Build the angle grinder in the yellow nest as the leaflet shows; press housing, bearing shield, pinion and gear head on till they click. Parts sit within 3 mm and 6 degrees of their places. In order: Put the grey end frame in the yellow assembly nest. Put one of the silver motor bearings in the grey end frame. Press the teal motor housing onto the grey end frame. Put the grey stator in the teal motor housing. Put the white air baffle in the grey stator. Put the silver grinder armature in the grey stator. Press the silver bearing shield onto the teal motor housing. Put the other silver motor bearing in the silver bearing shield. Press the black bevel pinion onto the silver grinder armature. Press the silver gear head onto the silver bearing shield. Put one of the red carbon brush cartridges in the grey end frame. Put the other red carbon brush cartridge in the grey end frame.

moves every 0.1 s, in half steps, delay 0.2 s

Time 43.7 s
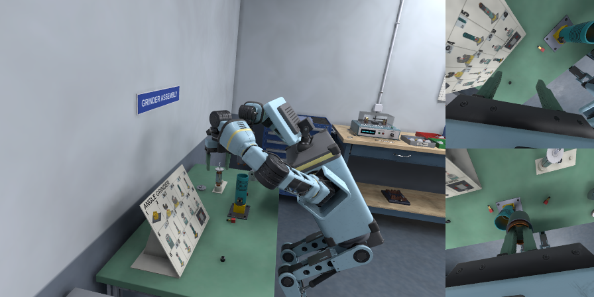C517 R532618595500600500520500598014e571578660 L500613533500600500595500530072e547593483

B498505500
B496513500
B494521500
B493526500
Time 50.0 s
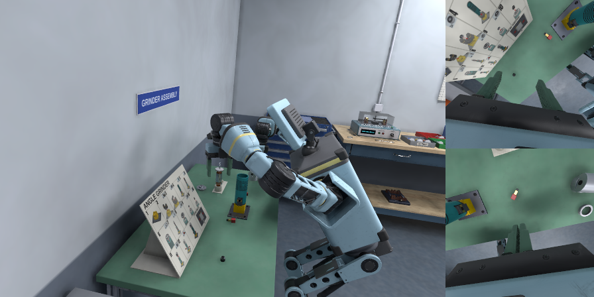C517 R562647633500600501522500598004e602602702 L502613516500600500595500530072e548593466

R555562604
R555562604
R555562604
R555562604500498500500
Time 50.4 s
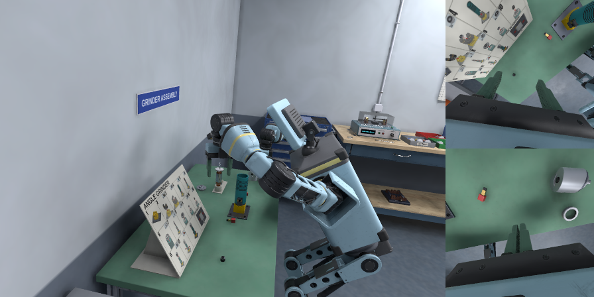C517 R573659653500600500521500598004e621614712 L502613516500600500595500530072e548593466

R555560604
R552558599501500498500
R549552589e595542474
R537540567
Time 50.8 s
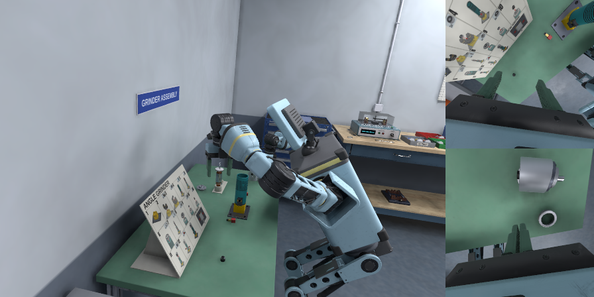C517 R584672675500600500520500598004e650628714 L502613516500600500595500530072e548593466

R523526542
R510512522
hold
hold
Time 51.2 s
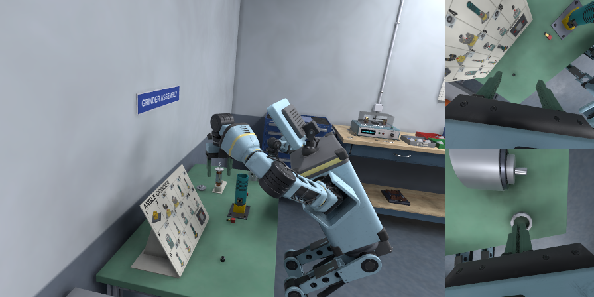C517 R593682690500600500521500598004e667634709 L502613516500600500595500530072e548593466

hold
R499510496
R500522494
R502528494
